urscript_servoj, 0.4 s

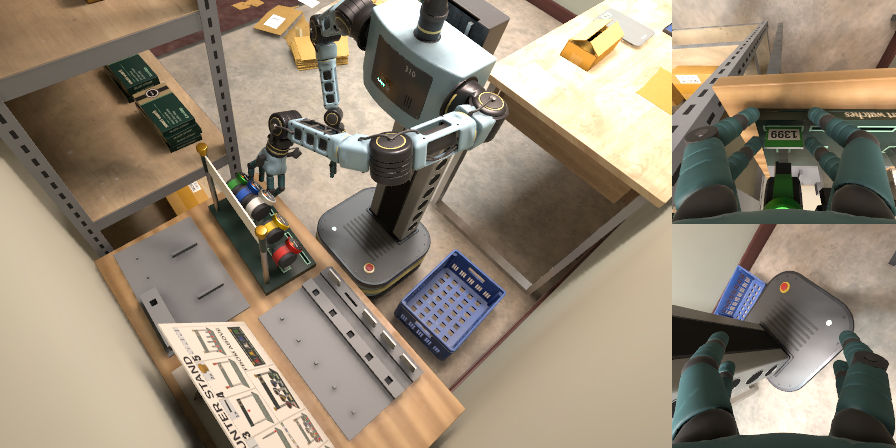R joints -24 52 -61 88 120 -8 7, 63 -168 562, 6 61 -79, 63 -64 -45, 112, tips 19 -66 131, 19 66 131, -19 66 131, -19 -66 131. L joints 93 0 -109 81 73 -68 -5, 504 -78 891, 37 -2 -93, 5 100 0, 49, tips 19 32 131, 19 -33 131, -19 -32 131, -19 32 131. Torso joints 697. Base. Camera 860 562 1880, -39 -36 -85, -78 62 9
servoj([-0.4112, 0.9068, -1.0653, 1.5438, 2.0962, -0.1481, 0.1221]) # right
rq_move(0) # right
set_thumb([0.019, -0.066, 0.131]) # right
set_index([0.019, 0.066, 0.131]) # right
set_middle([-0.019, 0.066, 0.131]) # right
set_ring([-0.019, -0.066, 0.131]) # right
servoj([1.6181, -0.0060, -1.9003, 1.4163, 1.2768, -1.1933, -0.0856]) # left
rq_move(142) # left
set_thumb([0.019, 0.032, 0.131]) # left
set_index([0.019, -0.033, 0.131]) # left
set_middle([-0.019, -0.032, 0.131]) # left
set_ring([-0.019, 0.032, 0.131]) # left
set_torso([0.697])
set_base([0.000, 0.000, 0.0000])

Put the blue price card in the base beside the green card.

servoj([-0.4095, 0.9103, -1.0697, 1.5486, 2.0947, -0.1435, 0.1257]) # right
servoj([1.6420, -0.0022, -1.9175, 1.4523, 1.2895, -1.1865, -0.0562]) # left
rq_move(141) # left
set_thumb([0.019, 0.033, 0.131]) # left
set_index([0.019, -0.034, 0.131]) # left
set_middle([-0.019, -0.033, 0.131]) # left
set_ring([-0.019, 0.032, 0.130]) # left
